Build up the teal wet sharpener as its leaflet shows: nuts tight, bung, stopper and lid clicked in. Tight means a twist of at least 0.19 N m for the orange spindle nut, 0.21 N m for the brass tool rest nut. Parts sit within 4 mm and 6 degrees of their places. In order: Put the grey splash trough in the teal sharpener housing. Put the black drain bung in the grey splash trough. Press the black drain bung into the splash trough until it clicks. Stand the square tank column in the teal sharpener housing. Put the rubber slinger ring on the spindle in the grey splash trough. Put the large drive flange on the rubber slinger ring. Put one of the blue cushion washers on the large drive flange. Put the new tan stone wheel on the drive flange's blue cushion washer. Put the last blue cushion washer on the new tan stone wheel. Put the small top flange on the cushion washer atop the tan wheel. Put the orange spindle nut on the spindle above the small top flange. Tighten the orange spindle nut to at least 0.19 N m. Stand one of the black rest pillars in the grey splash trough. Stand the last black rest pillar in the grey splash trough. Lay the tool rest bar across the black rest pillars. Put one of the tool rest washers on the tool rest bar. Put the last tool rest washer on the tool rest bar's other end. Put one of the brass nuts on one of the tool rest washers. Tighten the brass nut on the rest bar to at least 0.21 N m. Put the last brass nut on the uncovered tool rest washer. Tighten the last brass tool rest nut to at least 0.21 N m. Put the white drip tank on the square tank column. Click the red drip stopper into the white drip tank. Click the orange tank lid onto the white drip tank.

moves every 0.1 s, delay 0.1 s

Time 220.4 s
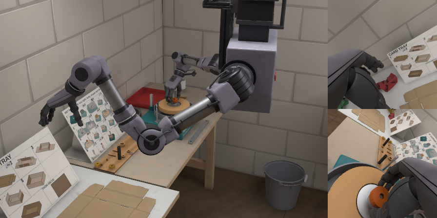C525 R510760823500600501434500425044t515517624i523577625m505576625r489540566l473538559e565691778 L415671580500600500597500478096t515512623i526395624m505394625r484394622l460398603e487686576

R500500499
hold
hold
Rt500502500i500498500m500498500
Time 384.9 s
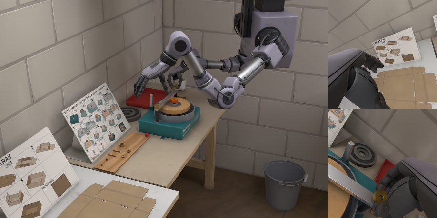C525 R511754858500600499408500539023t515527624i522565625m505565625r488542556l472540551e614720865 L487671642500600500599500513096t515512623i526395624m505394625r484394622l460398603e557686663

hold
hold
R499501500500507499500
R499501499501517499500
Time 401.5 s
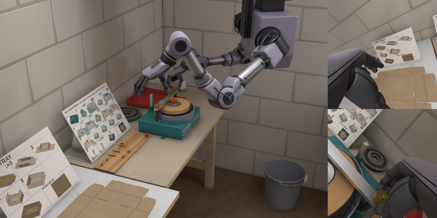C525 R511756858500600499406500534022t514527624i522564625m505565624r488543556l472540551e614719867 L487671643500600500599500513096t515512623i526395624m505394625r484394622l460398603e557686663

R498500500501558500500t504522493m500491497
R498500500501558499500t504523493i499491498
R498500500501557499500t504524492i499490497m500490496
R499500500501558499500
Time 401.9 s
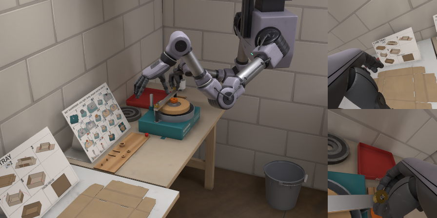C525 R511756859499600499462501593022t514527624i522563625m505565625r488543555l472540551e599731837 L487671642500600500599500513096t515512623i526395624m505394625r484394622l460398603e557686663

R499500500501551499500t505523493i499491497m500491496
R499500499501529499500t505522493
hold
R499500499500502499500t505520494m500491497
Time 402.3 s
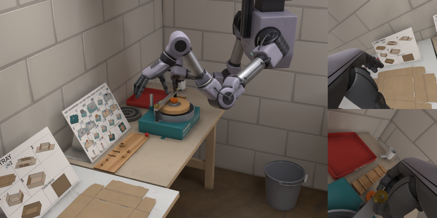C525 R511756859499600500508500600022t514528624i522564625m505565624r488543555l472540551e588731831 L487671643500600500599500513096t515512623i526395624m505394625r484394622l460398603e557686663

hold
hold
R499500499500496499500t503513497i500494499m500494498
R499500499500489499500t501503500i500499500m500498500
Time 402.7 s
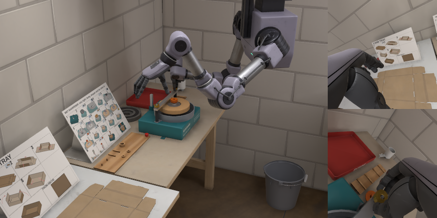C525 R511756859500600500507500600022t514528624i522564625m505565625r488543555l472540551e588731831 L487671643500600500599500513096t515512623i526395624m505394625r484394622l460398603e557686663

R499500499499471500500t500499500i500501500m500501500
R499500499499454500500
R500500499500446500500t500499499m500500499
R501500499500445500500i500501500m500501500
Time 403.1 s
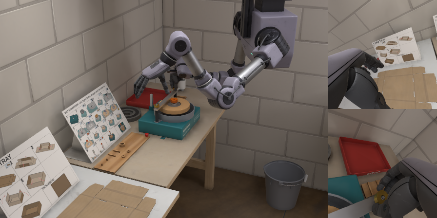C525 R510756858500600500444500583026t515525624i522565625m505567625r488543555l472540551e601731839 L487671642500600500599500513096t515512623i526395624m505394625r484394622l460398603e557685663

R501500499500444500500t499497500i500504500m500503500
R501500499500443501500t499497500
R501500499499444501500t499497500m500502500
R502500499499444500500t500499500
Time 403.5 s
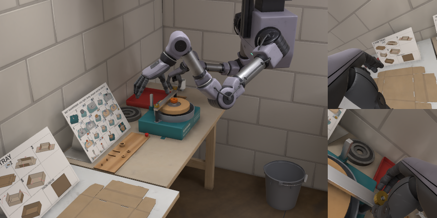C525 R511756858500600501403500526032t514522624i522569625m505570625r488543555l472540551e614718868 L487671642501600500599499513096t515512623i526395624m505394625r484394622l460398603e557685663

R502499500499443500500i500501500r500498504l500499503
R502499500498444499500i500501500m500501500r500499505l501498505
R501500501498449499500t501501500i500501500r500499505l501498507
R500500502499453500500i500501500r500499506
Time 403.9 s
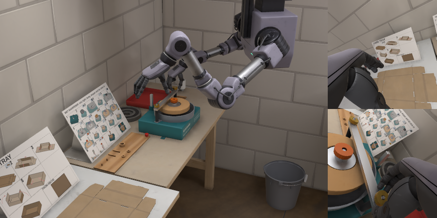C525 R512756858501600501415501448033t514522624i523570625m505570625r488542560l473538555e607689896 L487671643500600500599499513096t515512623i526395624m505394625r484394622l460398603e557685663

R500500502499456500500l500500504
R500499502499454500500r500499504l500500502
R500499500499451500500r500499502
R500499500499446499500
